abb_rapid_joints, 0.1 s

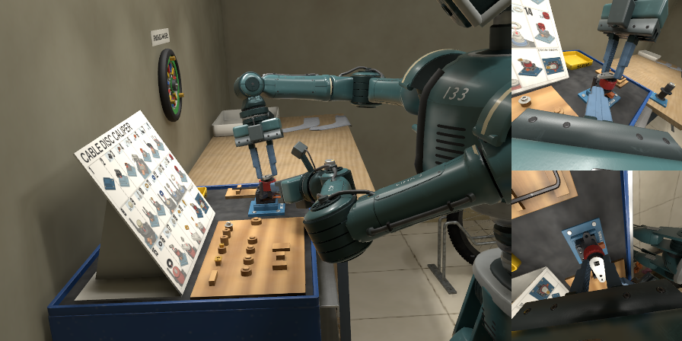R joints 75 75 -68 92 102 -101 -64, 412 -413 92, -13 24 -96, -98 12 16, 25. L joints 65 -15 -98 84 -11 -47 -96, 392 -333 78, 56 -80 -20, -82 -58 0, 0. Torso joints 458. Base. Camera 419 953 466, 1 -97 -26, -100 1 -8
T_ROB_R: MoveAbsJ [74.8,75.0,-67.9,91.6,101.9,-100.7,-63.8], vmax, fine, tool0;
T_ROB_R: g_MoveTo 24.7;
T_ROB_L: MoveAbsJ [65.1,-15.0,-98.1,83.9,-11.2,-46.8,-95.8], vmax, fine, tool0;
T_ROB_L: g_MoveTo 0.0;
Set_torso [458.3];
Set_base [0.0,0.0,0.0];

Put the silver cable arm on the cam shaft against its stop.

T_ROB_R: MoveAbsJ [74.8,75.6,-67.8,93.5,100.7,-99.8,-62.8], vmax, fine, tool0;
T_ROB_R: g_MoveTo 0.0;
T_ROB_L: MoveAbsJ [65.1,-15.0,-98.1,84.0,-11.2,-46.9,-95.8], vmax, fine, tool0;
